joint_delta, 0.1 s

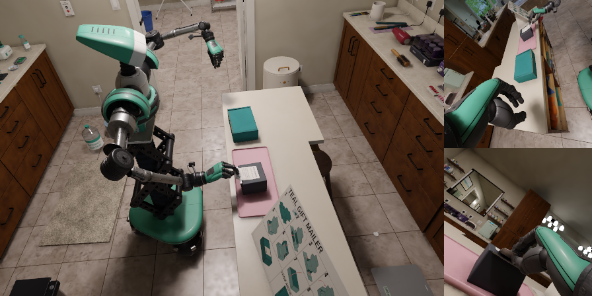R joints 46 92 -90 113 -82 -55 159, 472 -389 980, 86 9 -50, 49 5 87, 0, tips 16 40 123, 25 50 125, 7 51 125, -10 41 57, -22 41 51. L joints 53 87 -36 105 117 -77 -45, 419 347 1119, 1 0 -100, -47 88 0, 15, tips 15 -32 125, 23 -62 126, 6 -62 125, -10 -40 66, -21 -39 60. Torso joints 315. Base. Camera 449 -1315 2007, -2 73 -68, 100 -5 -8

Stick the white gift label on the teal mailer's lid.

R502504503504501505501500t502518492i496489495m499491495r499501499l500500500 L500500500500500500500499t500500500r500500500l500500500 B500500500
